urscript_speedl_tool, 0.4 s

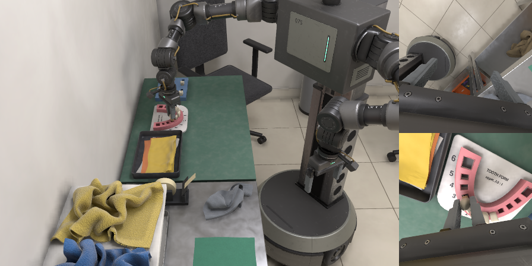R -175 1028 1413, 0 100 0, -58 0 81, 18. L 361 948 894, 0 100 1, -89 0 -45, 108. Base. Camera 1096, -3 63 78, 100 5 0

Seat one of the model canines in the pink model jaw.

speedl(in_tool([0.001, 0.001, 0.006, 0.00, 0.00, 0.00]), a=5) # right
rq_move(254) # right
speedl(in_tool([0.000, 0.000, 0.000, 0.00, 0.00, 0.00]), a=5) # left
rq_move(5) # left
set_base([0.000, 0.000, 0.000])
